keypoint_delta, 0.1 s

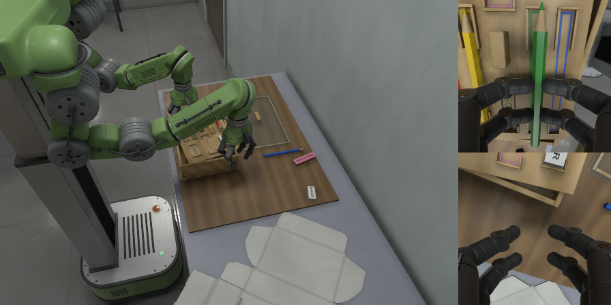R 24 828 729, 0 100 0, 80 0 60, 30, tips 18 -23 147, 18 23 146, -18 23 146, -18 -24 146. L -156 859 937, 0 100 0, -93 0 -38, 6, tips 19 14 129, 18 -8 130, -18 -8 130, -18 13 130. Base. Camera 964, 0 74 67, 100 0 0

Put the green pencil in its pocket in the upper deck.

R500500500497500497504500502t500500500i500500500m500500500r500500500 L499502500508500503498499499t500496498i500506496m500507496r500492496 B500500500
